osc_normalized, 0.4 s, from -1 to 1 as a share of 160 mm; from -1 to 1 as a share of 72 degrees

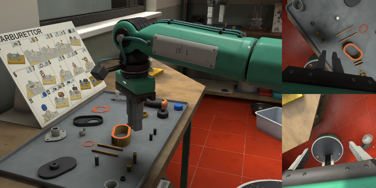R 487 -117 259, 0 0 -100, 0 -100 0, 110. L 331 669 95, -1 -1 -100, 91 -42 0, 17. Base. Camera -62 1171 404, 56 -75 -34, -80 -60 1

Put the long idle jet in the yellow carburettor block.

[0.000, 0.000, 0.000, 0.000, 0.000, 0.000, -1.00, -0.095, 0.131, -0.152, -0.005, 0.000, 0.034, 0.69, 0.000, 0.000, 0.000]
